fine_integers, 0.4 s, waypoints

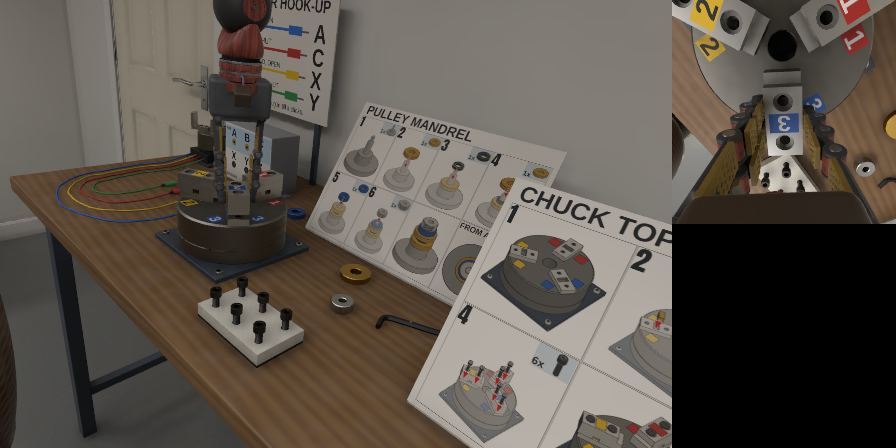R 465 -278 140, 0 0 -100, 60 -80 0, 35. Camera -149 -656 408, 87 28 -41, 35 -93 11
46490,-27754,13982,-29748,-9975,50,3469

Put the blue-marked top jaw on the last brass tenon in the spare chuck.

46593,-27758,13274,-29751,-9978,32,41
